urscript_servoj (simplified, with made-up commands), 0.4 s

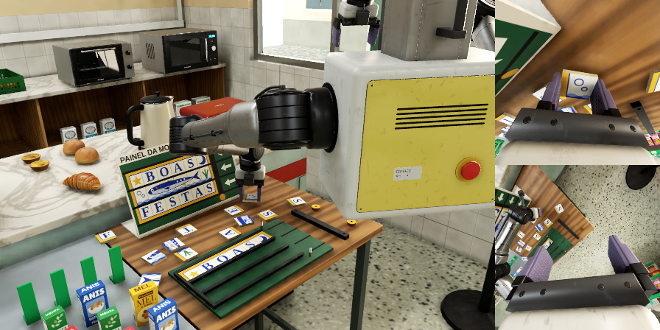R joints 113 23 -80 93 101 -104 72, 507 -60 544, 21 0 -98, 0 -100 0, 94. L joints 68 35 -96 76 76 -68 30, 576 240 36, 0 1 -100, -24 -97 -1, 49. Torso joints 423. Base. Camera -724 388 697, 92 -10 -39, -12 -99 -2
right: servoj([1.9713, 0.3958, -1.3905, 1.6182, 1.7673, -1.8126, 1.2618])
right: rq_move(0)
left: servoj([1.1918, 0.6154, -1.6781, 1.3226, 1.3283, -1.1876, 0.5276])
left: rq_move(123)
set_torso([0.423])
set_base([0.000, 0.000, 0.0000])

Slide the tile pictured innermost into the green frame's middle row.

left: servoj([1.1951, 0.7331, -1.7062, 1.7396, 1.2107, -1.2501, 1.1488])
left: rq_move(148)
set_base([0.000, 0.000, 0.0002])
